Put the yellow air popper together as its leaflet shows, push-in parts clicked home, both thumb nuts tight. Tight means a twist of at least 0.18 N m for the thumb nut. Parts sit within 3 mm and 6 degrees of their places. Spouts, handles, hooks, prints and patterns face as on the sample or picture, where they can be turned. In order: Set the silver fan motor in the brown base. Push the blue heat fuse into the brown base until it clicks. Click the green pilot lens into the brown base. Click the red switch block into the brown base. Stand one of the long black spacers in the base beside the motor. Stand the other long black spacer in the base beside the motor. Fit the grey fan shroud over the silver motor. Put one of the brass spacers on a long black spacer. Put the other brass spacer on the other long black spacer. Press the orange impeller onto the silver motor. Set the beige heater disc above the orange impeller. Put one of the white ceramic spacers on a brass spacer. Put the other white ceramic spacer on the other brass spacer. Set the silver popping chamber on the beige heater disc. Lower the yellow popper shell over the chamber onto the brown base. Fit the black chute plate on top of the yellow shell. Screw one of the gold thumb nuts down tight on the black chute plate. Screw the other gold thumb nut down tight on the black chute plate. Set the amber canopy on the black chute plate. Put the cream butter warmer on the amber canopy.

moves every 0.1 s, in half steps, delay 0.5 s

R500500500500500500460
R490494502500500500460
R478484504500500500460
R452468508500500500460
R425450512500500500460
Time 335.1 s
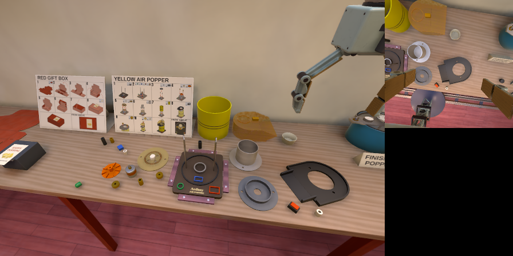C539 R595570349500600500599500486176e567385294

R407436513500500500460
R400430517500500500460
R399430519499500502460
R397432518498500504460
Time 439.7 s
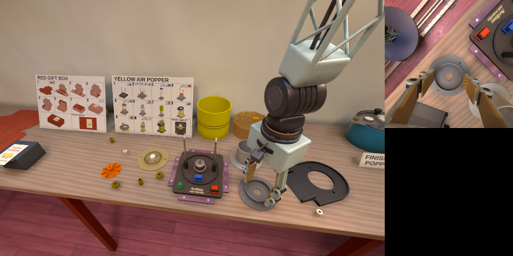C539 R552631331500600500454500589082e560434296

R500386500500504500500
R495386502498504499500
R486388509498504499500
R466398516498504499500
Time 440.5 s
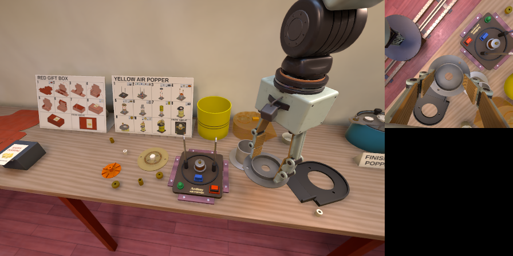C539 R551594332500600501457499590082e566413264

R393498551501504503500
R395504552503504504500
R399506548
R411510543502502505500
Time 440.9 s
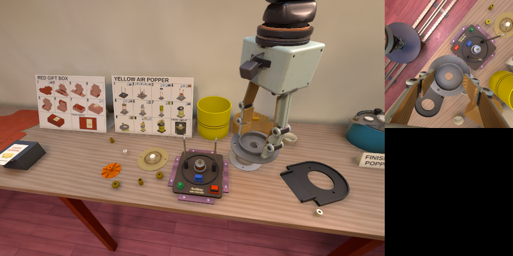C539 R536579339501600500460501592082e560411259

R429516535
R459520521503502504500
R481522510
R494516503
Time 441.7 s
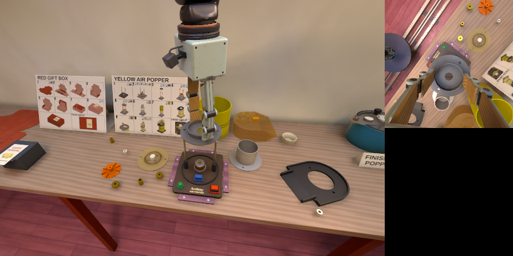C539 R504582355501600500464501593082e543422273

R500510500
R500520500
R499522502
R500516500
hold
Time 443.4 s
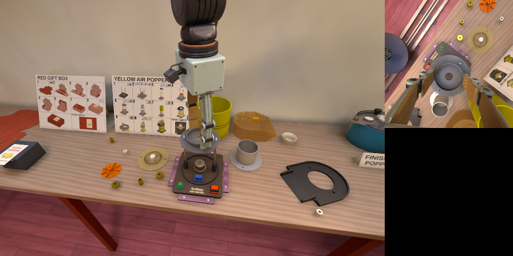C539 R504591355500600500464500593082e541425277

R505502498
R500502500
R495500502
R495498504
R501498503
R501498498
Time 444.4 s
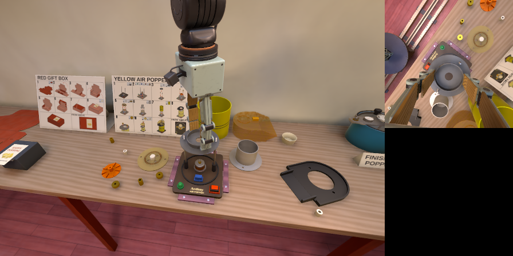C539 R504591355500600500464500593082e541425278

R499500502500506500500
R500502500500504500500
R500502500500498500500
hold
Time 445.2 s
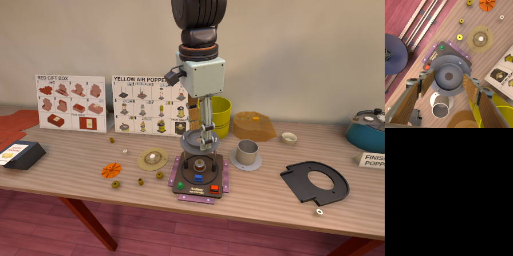C539 R504592354500600500465500594082e541425278

R500536500
R499560502
R500572500
R500578500
R501574498
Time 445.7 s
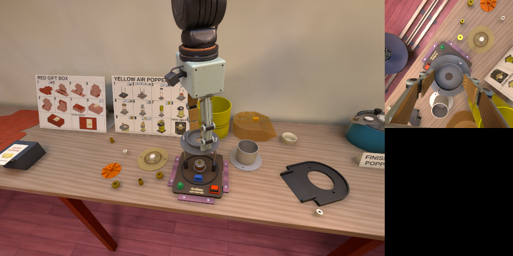C539 R504592355500600500464500593082e541426278

R500558500
R500544500
R501528498
R500520500
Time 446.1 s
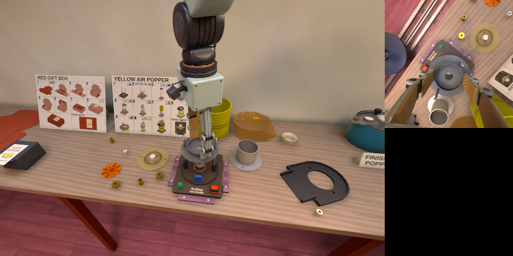C539 R504607355501600499464501593082e537433287

R500508500
hold
hold
hold
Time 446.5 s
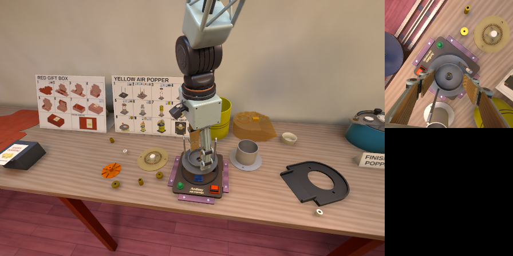C539 R504618355500600500464500593082e534438292

hold
R500502500500500500511
R500500500
hold
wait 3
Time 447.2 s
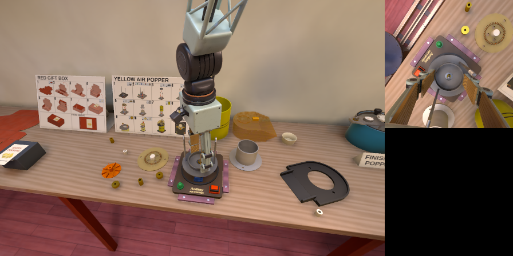C539 R504619355500600500464500593082e534438293

R498492499
R496478498
R476468494
R440466486
R407478479500500500460
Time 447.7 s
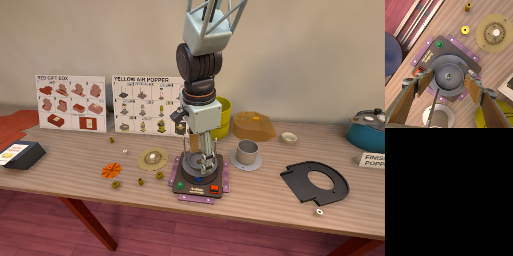C539 R504619355500600500464500593094e534438293

R391490475500500500460
R387502473500500500460
R384504472
R384506472498498504460
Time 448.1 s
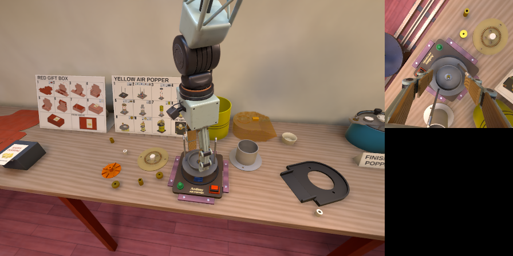C539 R498613353500600500464500593094e532436288

R387508473500500504463
R400518478500500504500
R422528481
R449536489
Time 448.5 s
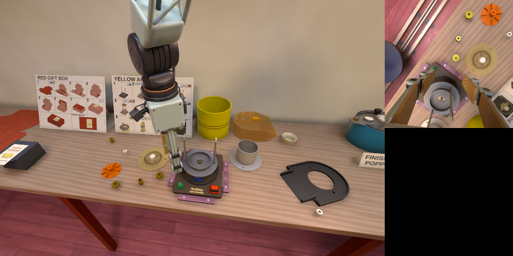C539 R471612347502600500464500593061e518439284

R478532495
R496520500
hold
hold
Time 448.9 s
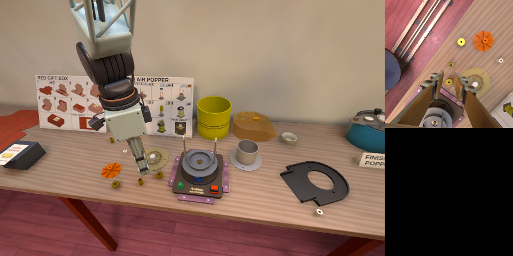C539 R453615342502600500464501593031e505445282

R500500500
hold
hold
hold
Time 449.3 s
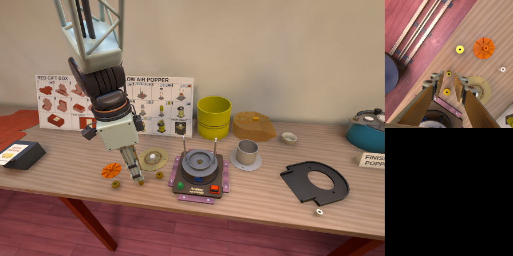C539 R450620342500600500464500593031e502448283

R500512500
R500524500
R500534500
R501534498
R500528500
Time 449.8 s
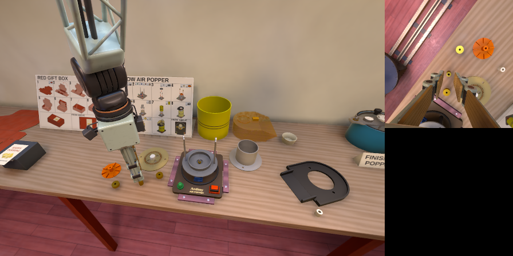C539 R450620342500600500464500593031e502448283

R500520500500500500469
R500508500
hold
hold
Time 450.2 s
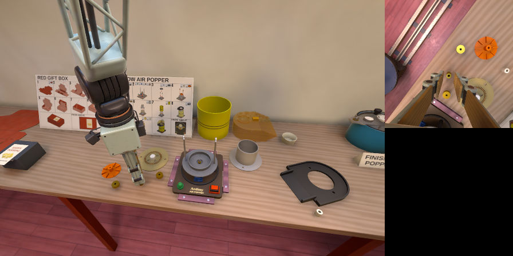C539 R450626342500600500464500593031e500451285

hold
hold
hold
hold
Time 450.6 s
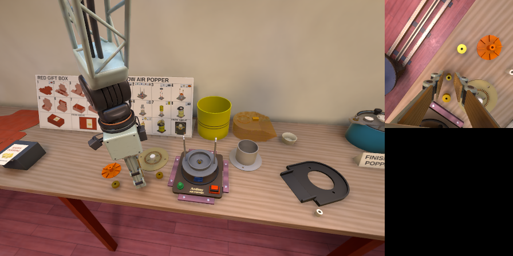C539 R450629342500600500464500593014e499453287

R500498500
R500484500
R500466500
R502436501
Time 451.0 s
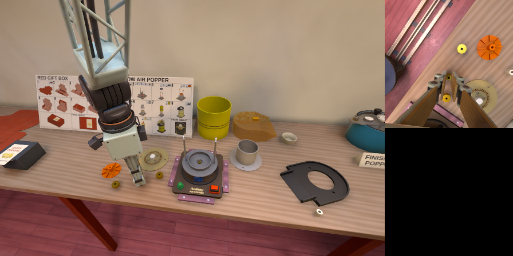C539 R450629342500600500464500593013e499453286

R506412501
R519396503
R536394506
R559404509
R577418512
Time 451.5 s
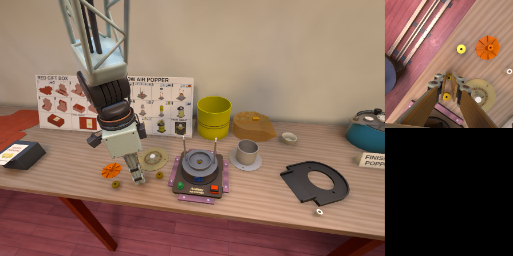C539 R450622342500600500464500593013e502448284

R592434515
R601446518
R608454519
R609458517
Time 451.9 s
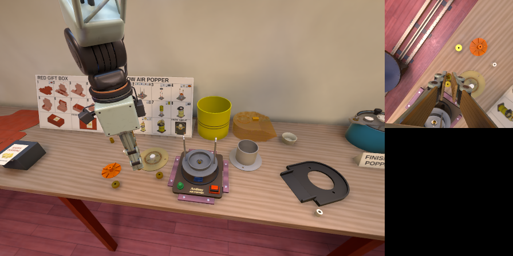C539 R455602343499600501463499593013e514435276

R609458517
R609458517
R606460518
R602462516
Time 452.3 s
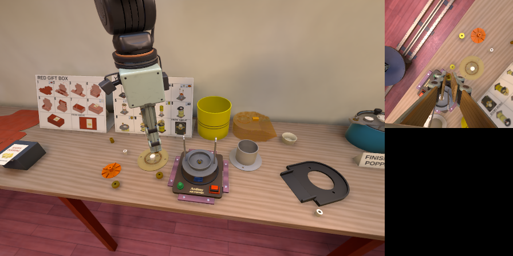C539 R475588346498600500464499593013e529426272

R590470514
R573482512
R545500508
R522514505
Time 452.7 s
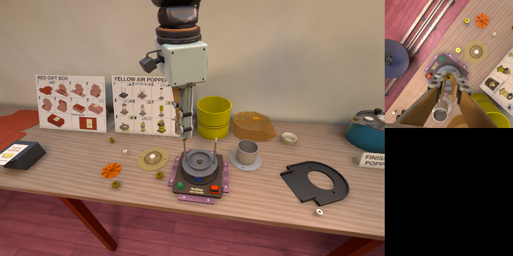C539 R498579349498600500464499593013e544419268

R507514504
hold
hold
R500500500
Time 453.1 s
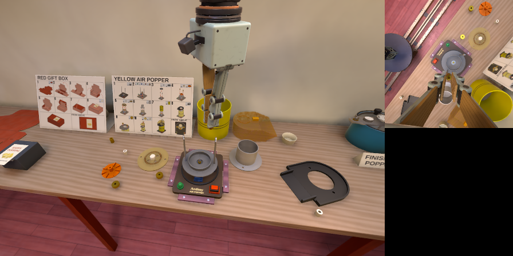C539 R515573352498600500464499593013e552416266

hold
hold
R500516500
R498532499
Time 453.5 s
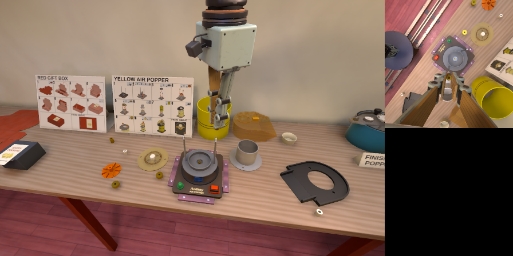C539 R517575353500600500464500593013e551417268

R497542501
R498538499
R500528500
R501516498
hold
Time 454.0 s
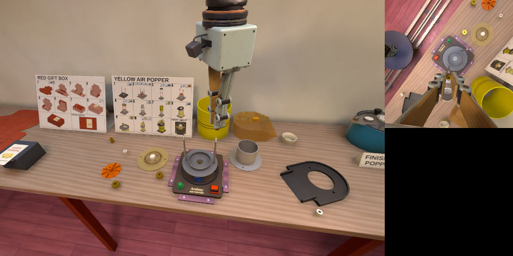C539 R517579353500600500464500593013e551418269

R500502500
hold
hold
R500508500
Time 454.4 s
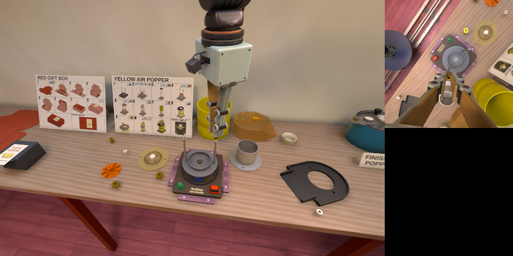C539 R517585352500600500464500593013e549420273

R500514500
R500516500
R500514500
R500512500
R500510500
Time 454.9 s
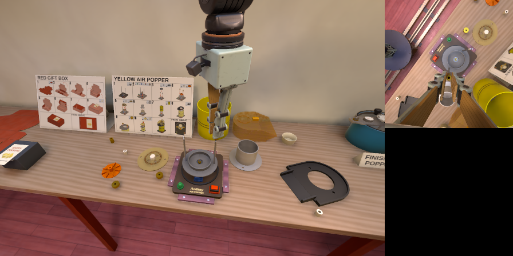C539 R517585352500600500464500593013e549420273

R500504500
hold
hold
R500516500
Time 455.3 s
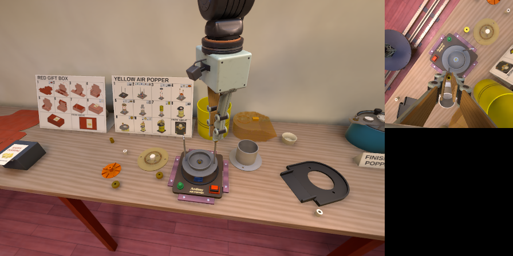C539 R517589353500600500464500593013e548421275

R500536500
R500558500
R500568500
R500574500
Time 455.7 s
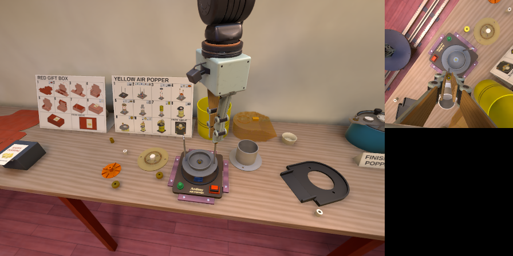C539 R517590353500600500464500593013e548422275

R500570500
R500558500
R500542500
R500526500
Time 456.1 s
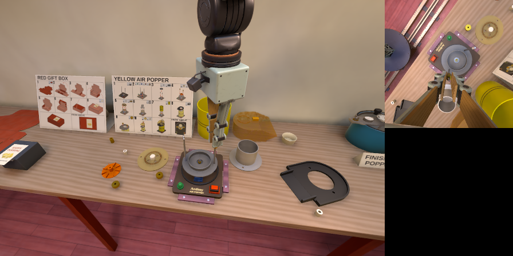C539 R517599352500600500464501593013e546426282

R500518500
R500510500
hold
hold
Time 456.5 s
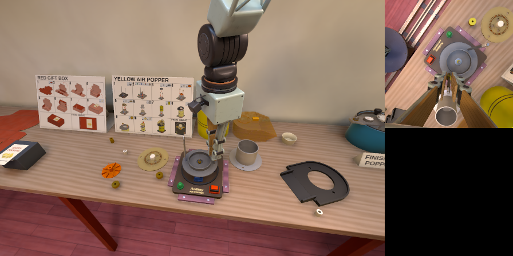C539 R517613353500600500464500593013e542433289

R500502500500500500511
hold
R500500500
hold
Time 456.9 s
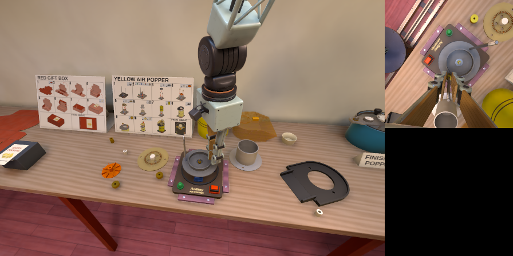C539 R517616353500600500464500593013e542434291

R500488500
R500474500
R500446500
R500414500
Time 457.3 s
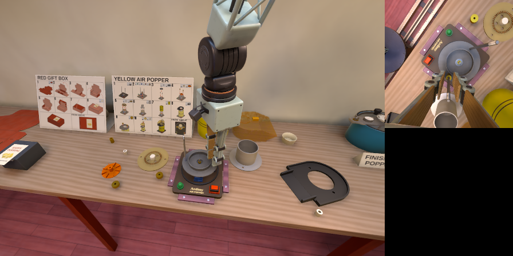C539 R517616353500600500464500593024e542434291

R500388500
R500378500
R494378503
R483380507
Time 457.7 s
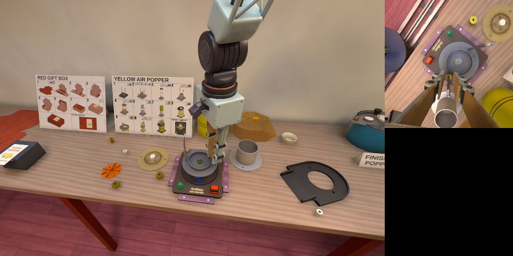C539 R517608353500600500464500593024e543431287

R455404517498500499507
R421444533
R397490544
R389526547
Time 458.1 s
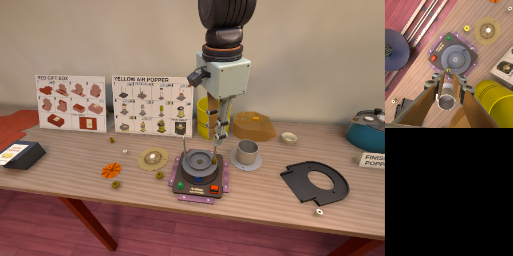C539 R516582353500600501464499593024e549420272

R390546545
R390554545
R392554544
R390554545
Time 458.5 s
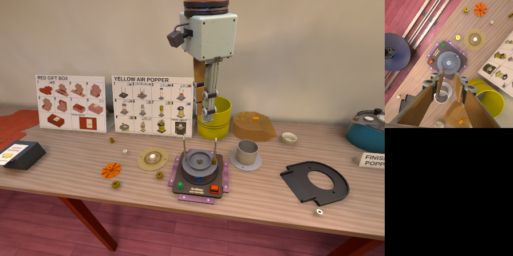C539 R499572360501600500464500593031e544420271

R391554546
R390554543
R392556544
R390556545
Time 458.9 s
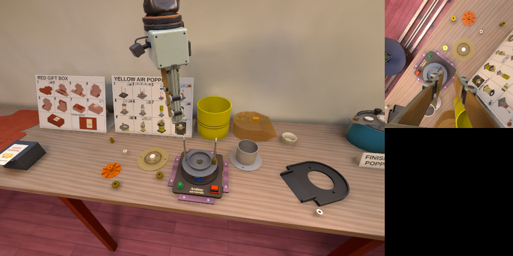C539 R476582369502600499464502593031e529433283

R390556545
R390554545
R391556546
R391556546
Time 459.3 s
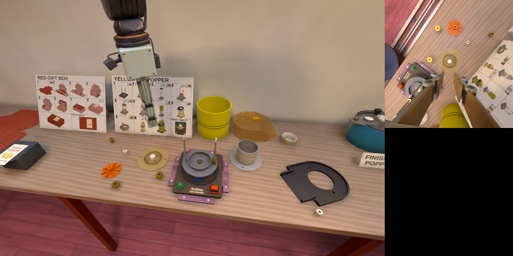C539 R453593378502600499464502593031e513449293

R395556543
R400552539
R408550537
R420548534
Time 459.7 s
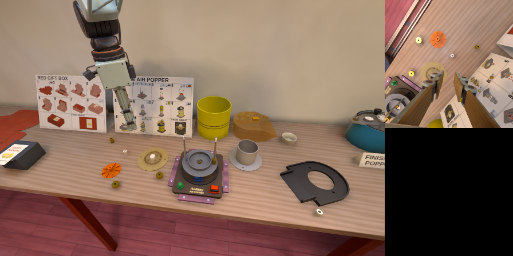C539 R430603388502600498464502593031e498470302

R436550527
R461542518
R482530508
R495514504
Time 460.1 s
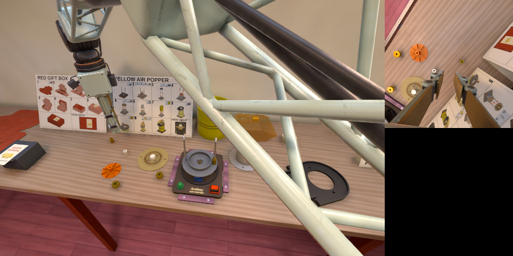C539 R410613396502600499464502593031e484496309

hold
hold
R500514500
R499526502
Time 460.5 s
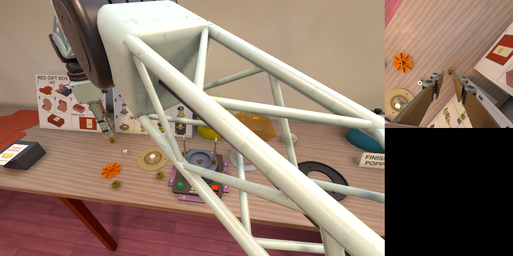C539 R403620399501600499464501593031e479512312

R499536502
R500534500
R500528500
R500518500500500500469
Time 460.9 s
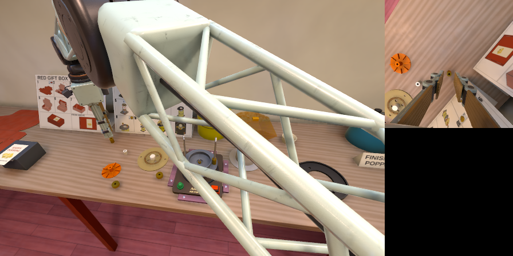C539 R403621399500600500464500593031e479512312

R500508500
hold
hold
hold
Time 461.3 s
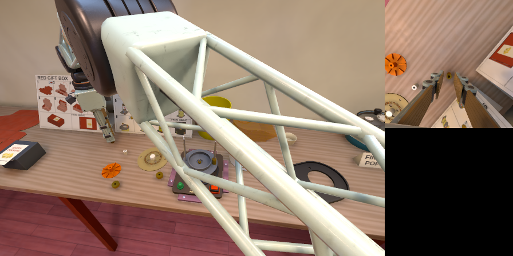C539 R403628399500600500464500593031e478515313

hold
R500498500
R500484500
R506468497
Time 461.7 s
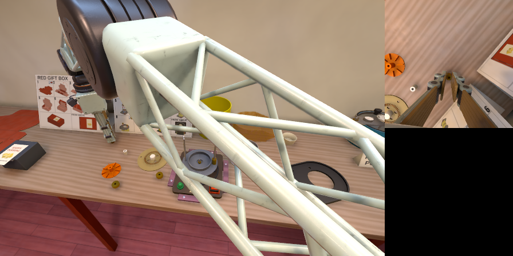C539 R403629399500600500464500593014e478516313

R528450486
R550440475
R570436467
R580442461
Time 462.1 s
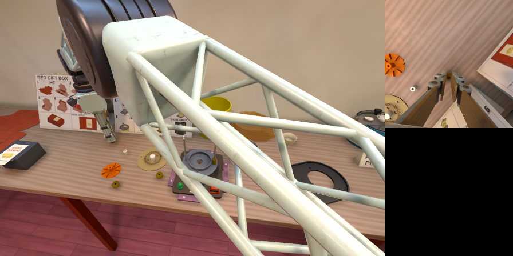C539 R403627399500600500464500593013e478515313

R589448457
R593444454
R595442454
R595444454
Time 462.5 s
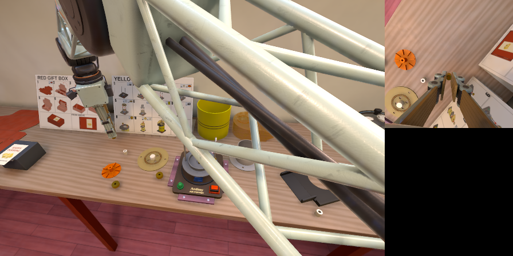C539 R412617395499600501464498593013e485493308

R595446454
R597444454
R597444454
R595444454
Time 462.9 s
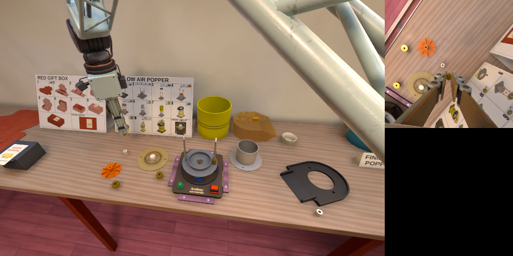C539 R432605385498600502464498593013e498467300

R597444454
R595444454
R595446454
R594446455
